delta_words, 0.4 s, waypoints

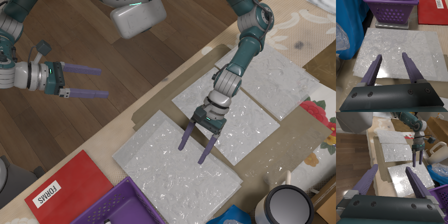R -256 644 402, 78 59 19, 37 -19 -91, 80. L -23 806 251, -44 70 -56, -79 -2 61, 58. Camera 1658, -10 90 43, 99 11 0

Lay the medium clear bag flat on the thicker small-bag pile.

R right 0 L left 40 down 37 near 45 tipnear 6 cw 8 tipleft 4
